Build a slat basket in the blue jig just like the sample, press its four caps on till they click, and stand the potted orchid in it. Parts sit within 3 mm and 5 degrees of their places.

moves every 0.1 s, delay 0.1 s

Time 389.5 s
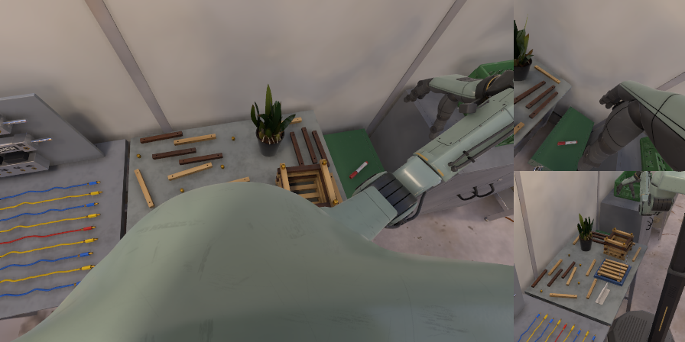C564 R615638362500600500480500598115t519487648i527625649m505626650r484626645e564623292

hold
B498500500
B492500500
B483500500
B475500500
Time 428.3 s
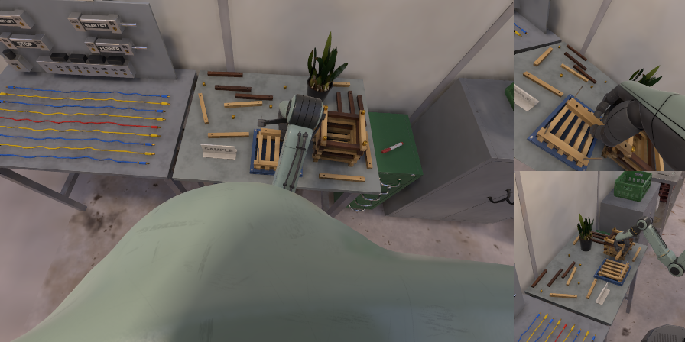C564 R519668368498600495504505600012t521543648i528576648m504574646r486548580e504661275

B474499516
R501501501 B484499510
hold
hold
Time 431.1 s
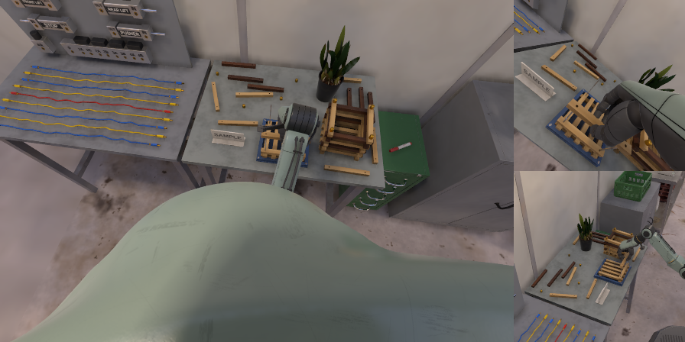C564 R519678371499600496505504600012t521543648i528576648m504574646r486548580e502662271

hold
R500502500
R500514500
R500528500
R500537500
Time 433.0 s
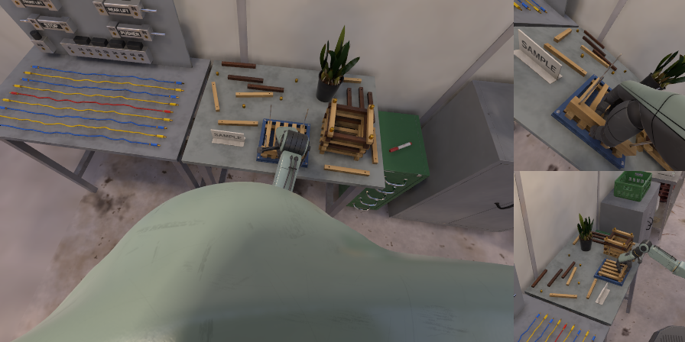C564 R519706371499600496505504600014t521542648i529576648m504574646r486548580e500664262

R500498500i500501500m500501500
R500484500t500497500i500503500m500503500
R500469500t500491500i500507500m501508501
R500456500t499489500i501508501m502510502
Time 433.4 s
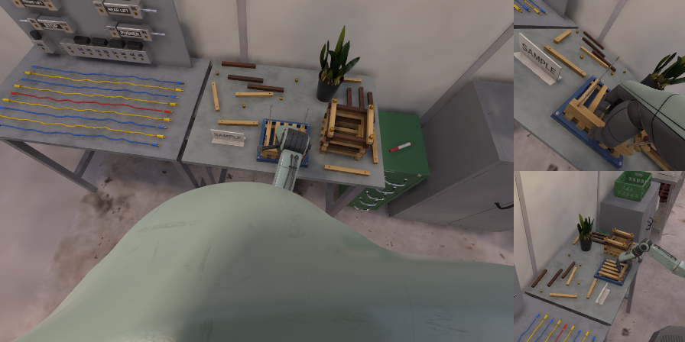C564 R519704371499600496505504600018t520540648i529578648m504576646r486548580e500664262

R502449500i502506501m503508503
R508447502499502500500i502502501m503503502
R517450504499503500500
R532462506500505500500t500499501i500499501m501498501
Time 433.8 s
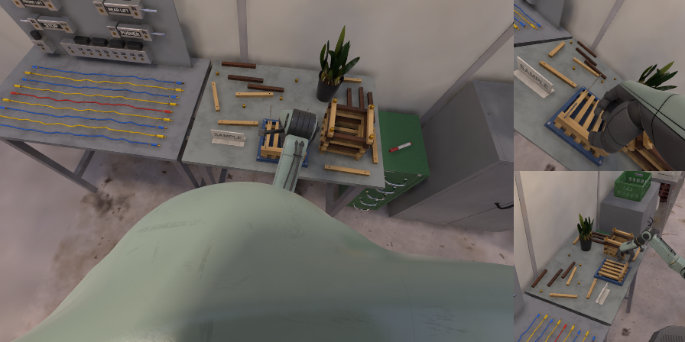C564 R522680371499600497507504600037t520530648i530586649m507586649r486548580e502663269

R545476507500507500500i500498500
R552489508500508500500t500499500i500498500
R554497508501508499500
R554500508501508499500
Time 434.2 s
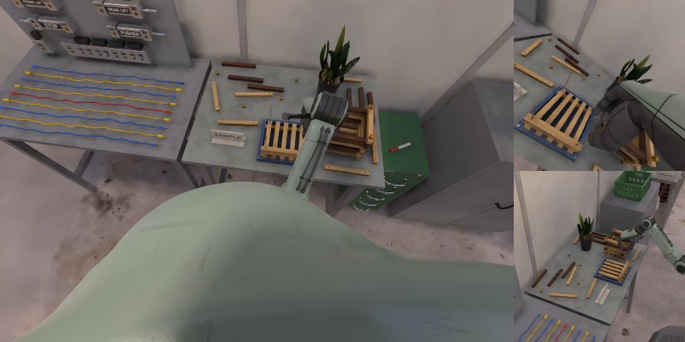C564 R541672375499600497517503598036t519529649i531584650m508584650r486548580e510659279

R554501509501508499500
R554501509501509499500
R553501508502509498500
R545501507502507498500
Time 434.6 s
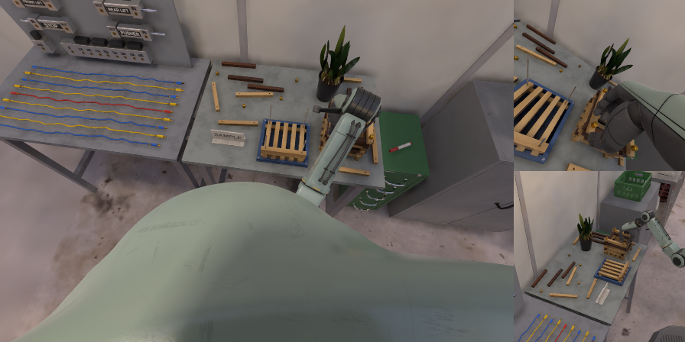C564 R565672379499600498529502596036t519528648i531584650m508584650r486548580e519655285

R533501505501505499500
R517500503501503499500
hold
hold
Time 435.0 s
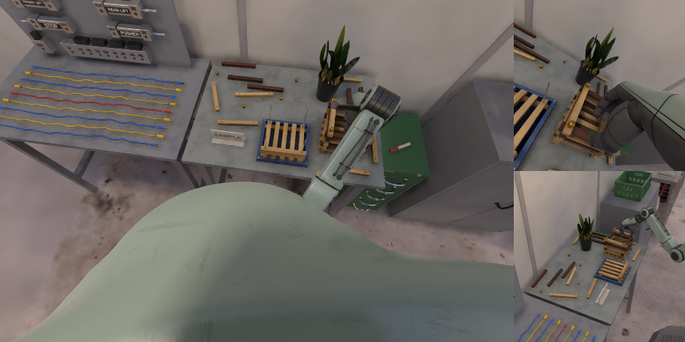C564 R577672381499600500535500594036t519528648i531584650m508584650r486548580e525651288

hold
hold
B506500505
B515500513
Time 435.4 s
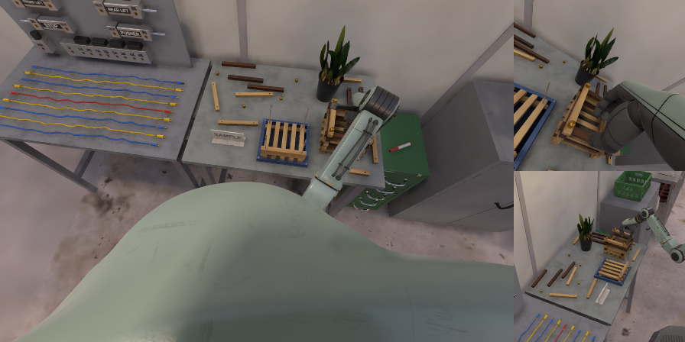C564 R577672381500600500535500593036t519528648i531584650m508584650r486548580e525651288

R499501502 B526501522
R498502504 B535501530
B543501536
R499501502 B550502542
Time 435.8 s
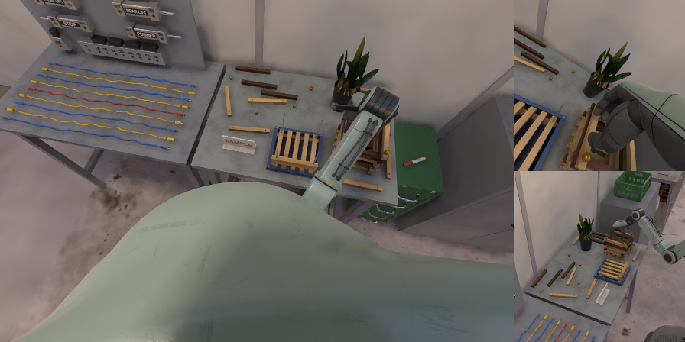C564 R577672381500600500535500594036t519528648i531584650m508584650r486548580e526651285

R499500501 B555502546
R498500501 B557502547
B557503548
B556503547
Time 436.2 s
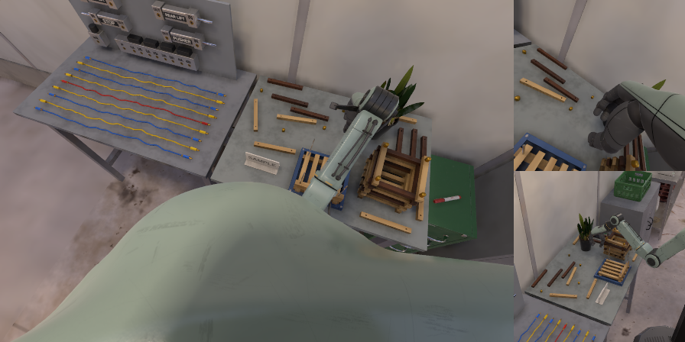C564 R577672381500600500535500594036t519528648i531584650m508584650r486548580e527651284

B552502541
B546502536
B538501532
B530501524
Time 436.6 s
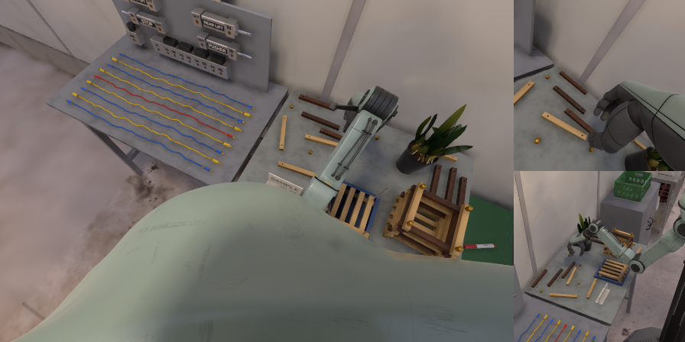C564 R577673380500600500535500594036t519528648i531584650m508584650r486548580e525651287

B520501516
R502499497 B509500508
hold
hold
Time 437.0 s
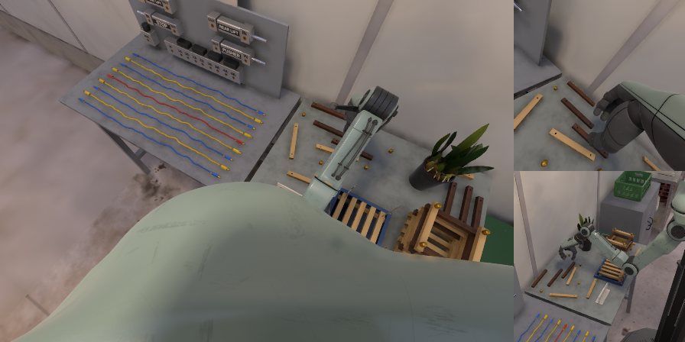C564 R577673380500600500535500594036t519528648i531584650m508584650r486548580e526651286

hold
R499500501
hold
hold
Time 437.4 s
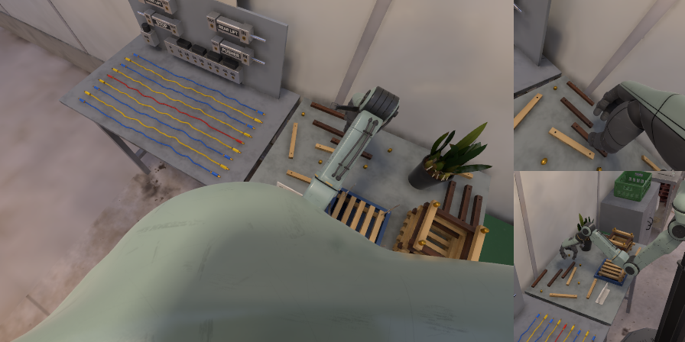C564 R577672381500600500535500594036t519528648i531584650m508584650r486548580e525651287

hold
R500511498
R498524498
R497535498
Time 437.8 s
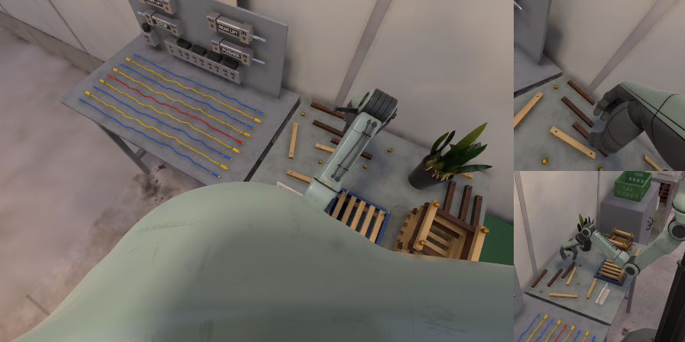C564 R577674381500600500535500594036t519528648i531584650m508584650r486548580e525652287

R497541498
R498544497500499500500
R498542497
R498537498
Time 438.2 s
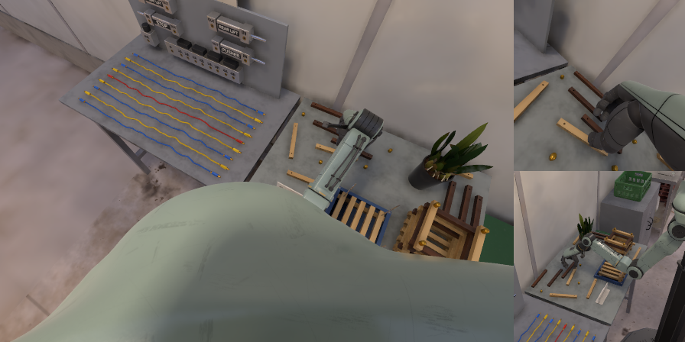C564 R576694379499600499535501594036t519528648i531584650m508584650r486548580e522655282

R498531498
R499522499
R500514499
R500506500
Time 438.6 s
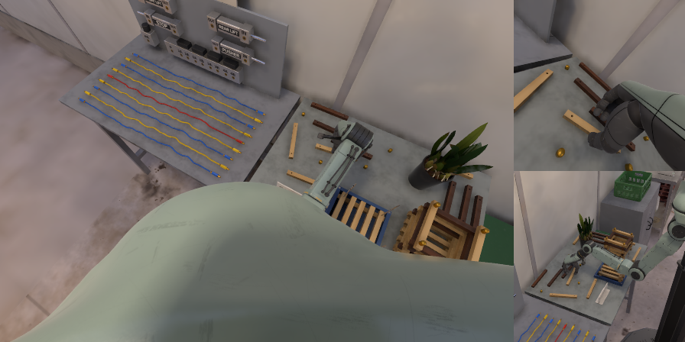C564 R575705379499600500535501594036t519528648i531584650m508584650r486548580e520656280

R500501500
hold
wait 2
R503510501
R506520503
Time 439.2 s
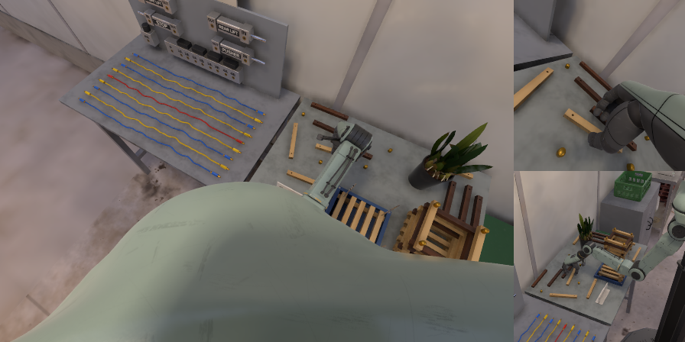C564 R575707379500600500535500594036t519528648i531584650m508584650r486548580e519657279

R505522503500501500500
R502519502
R500511500501500499500
R499503499
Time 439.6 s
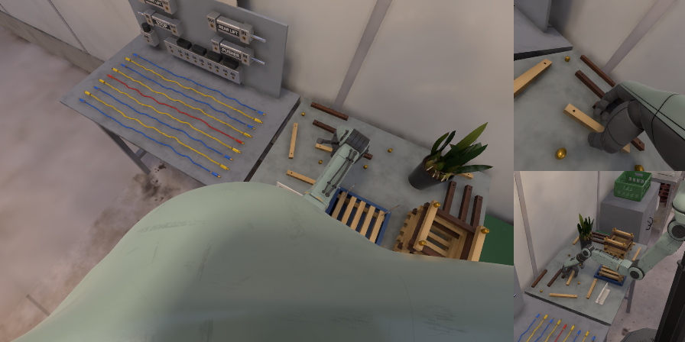C564 R577716380499600499535501594036t519528648i531584650m508584650r486548580e520656281

hold
R500501500
Rt501508500i497496500m498502500
Rt500510500i498492498m498502500
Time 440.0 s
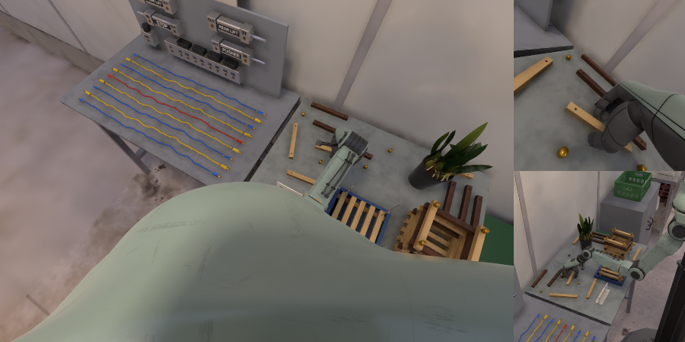C564 R577716380500600501535499594036t519528648i531584650m508584650r486548580e520656280

Rt501513498i499492498m498496501
Rt502514498i500492498m498492498
Rt502514497i500492497m498492497
Rt502513497i499492497m499492497
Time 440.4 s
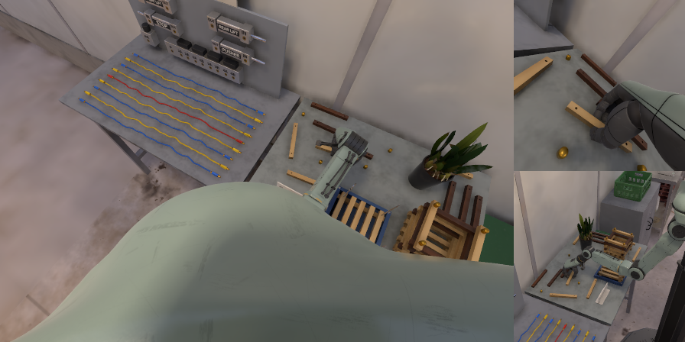C564 R577717380500600500535499594018t520541647i529576648m506581650r486548580e520656280

Rt502516495m500492496
Rt501516495m501492497
Rm501494497
Rt500516495
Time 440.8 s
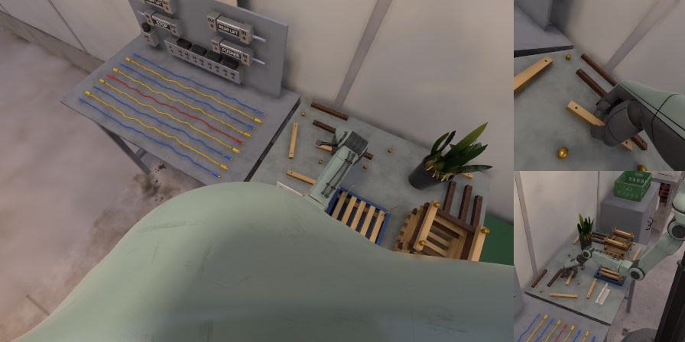C564 R577716380500600500535500594013t521543648i529575648m504576647r486548580e520656280

hold
hold
R500486498
R501473494
R504467481500502500500
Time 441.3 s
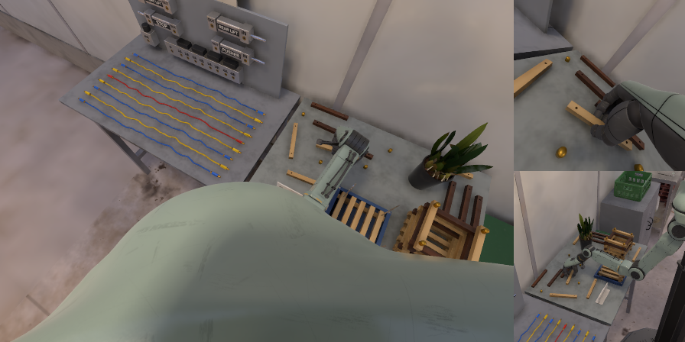C564 R577712379500600501535499594013t520544648i528576648m505576647r486548580e520656280

R507467468499503501500
R508468461499503501500
R509470459498503501500
R508471458498503501500
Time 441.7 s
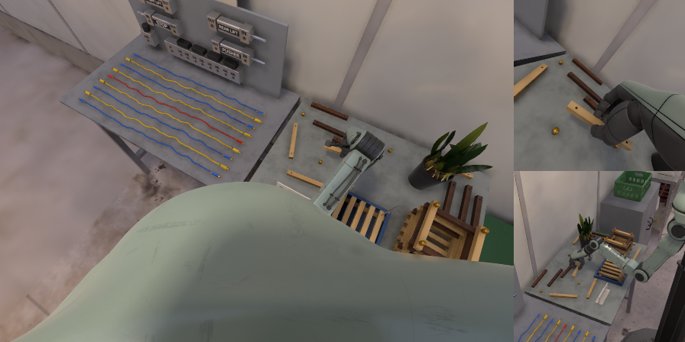C564 R580700368500600501539499592013t520544648i528576648m505576647r486548580e518659273

R509471459498503501500
R509471459498503502500
R508471458498502502500
R509470458498502501500
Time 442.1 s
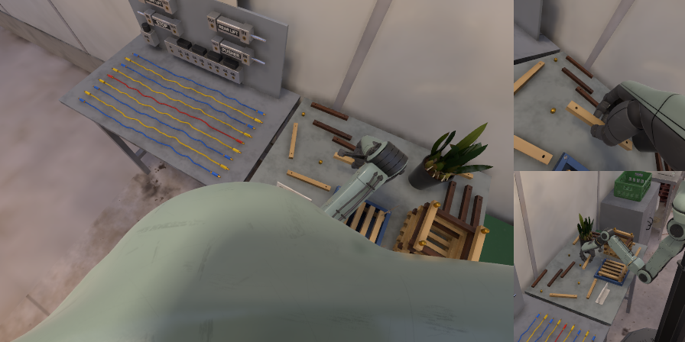C564 R584685347498600499543502590013t520544648i528576648m505576647r486548580e517661266

R509470459498503501500
R508471459498503501500
R508473459498503501500
R508482464498503501500
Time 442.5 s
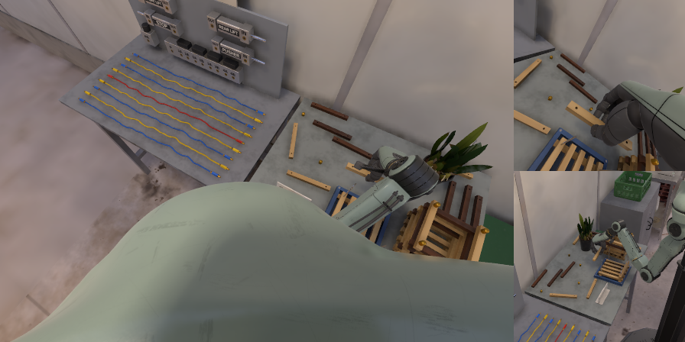C564 R588672329498600498547503588013t520544648i528576648m505576647r486548580e519661262

R507493470498502501500
R504505482
R501511493
R500509499
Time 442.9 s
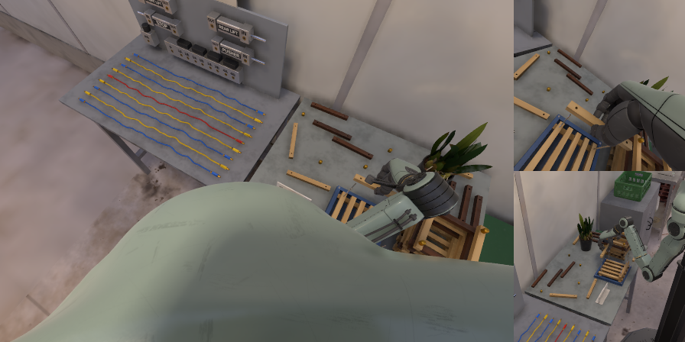C564 R590670318497600497549504587013t520544648i528576648m505576647r486548580e520662259

hold
hold
R500499500500501500500
hold
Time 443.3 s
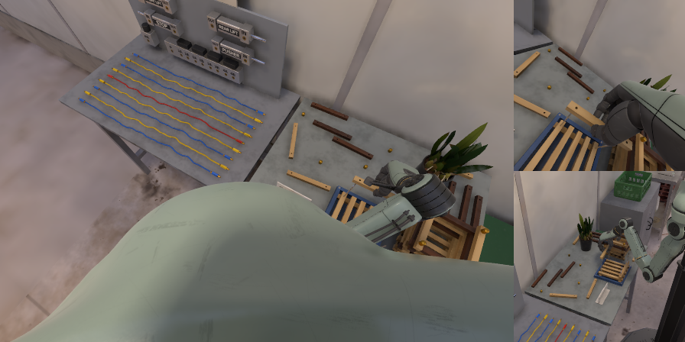C564 R590673318496600496549505587013t520544648i528576648m505576647r486548580e519662258

hold
hold
R499506500
R498511500
R498510500501500499500
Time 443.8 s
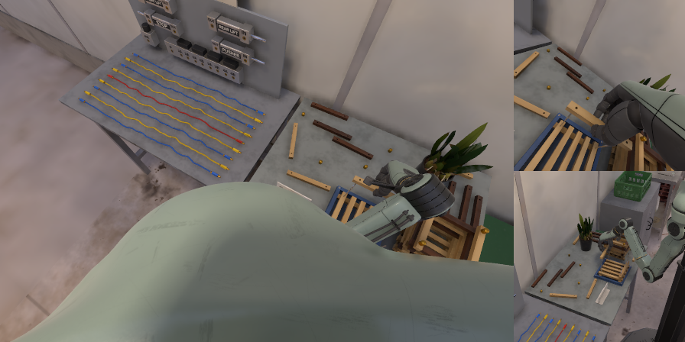C564 R590673318496600496550505587013t520544648i528576648m505576647r486548580e518662258

R499508500
R500507500
R500506500
R500505500
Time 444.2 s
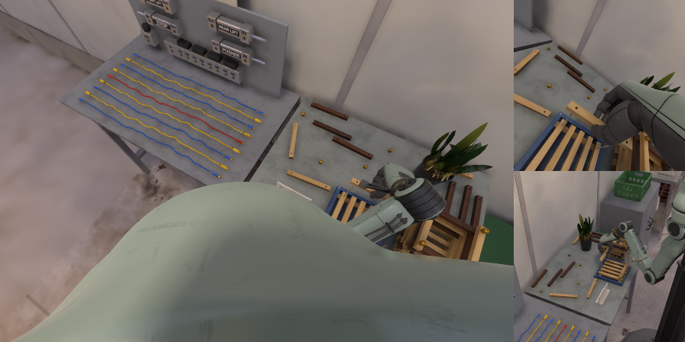C564 R590677318497600497550504587013t520544648i528576648m505576647r486548580e516663257

hold
hold
hold
R500513500
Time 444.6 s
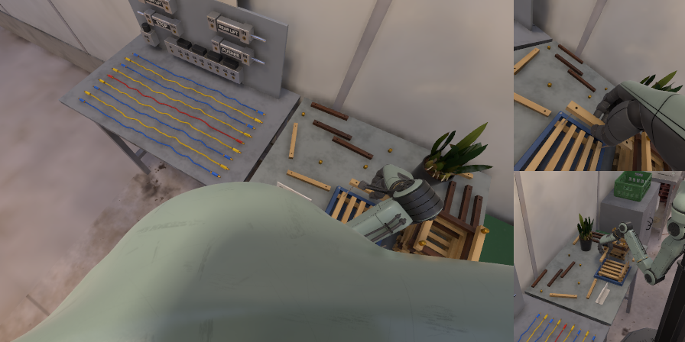C564 R590679318497600497550504587013t520544648i528576648m505576647r486548580e515663256

R500528500
R499538500
R500541500
R499541500
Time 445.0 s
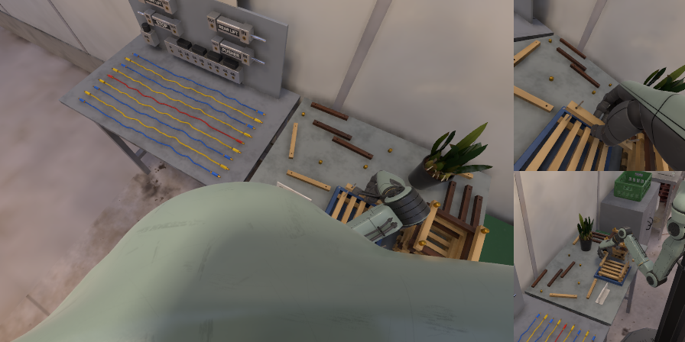C564 R590691318497600497550504587013t520544648i528576648m505576647r486548580e511664254

R499538500
R500528500
R500517500
hold
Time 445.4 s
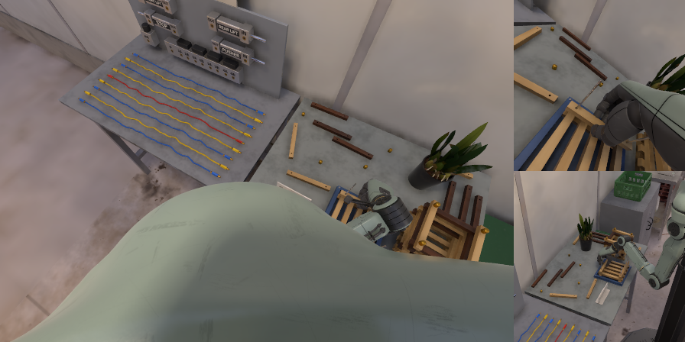C564 R590706318497600497550504587013t520544648i528576648m505576647r486548580e507664252

R499502499
hold
R500500500
Rt500512496i500494498m500495498
Rt500504499i500498500m500498500
Rt500499500i500501500m500501500
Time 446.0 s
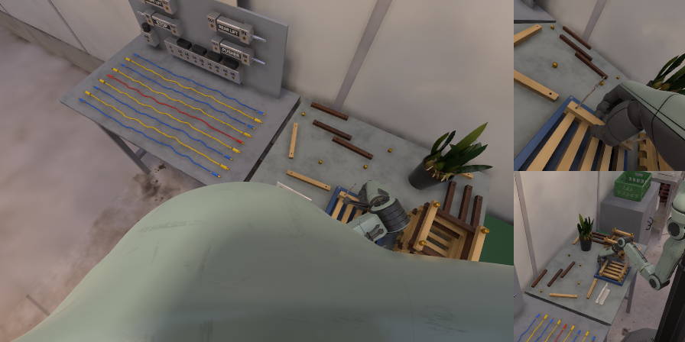C564 R590707318497600497550504587013t520544648i528576648m505576647r486548580e506665252

hold
Rt500499500i500501500m500501500
Ri500501500m500501500
R500498501t500497500i500503500m500503500
R501488506t500491500i500507501m501507501
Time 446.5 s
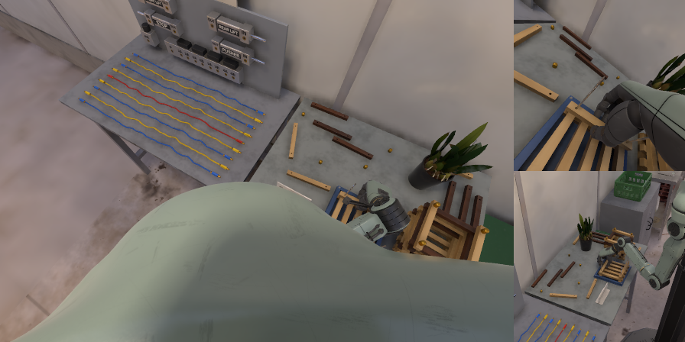C564 R590707318497600497550504587017t520542648i529578648m505578648r486548580e506665252

R503479513t500488500i501508501m502507501
R507485530i502507501m502505501
R510495546i502503501m502502501
R511501553t500498500m501500501
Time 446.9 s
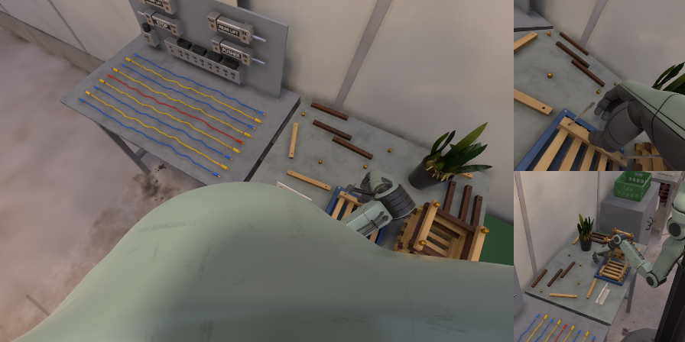C564 R592701328497600497550504587036t520530648i530586649m507585649r486548580e511664256

R511501554501500499500i500499501m501499501
R508501554i500498500m501498500
R504501553i500498500
R500500554502500499500i500497500m500499500
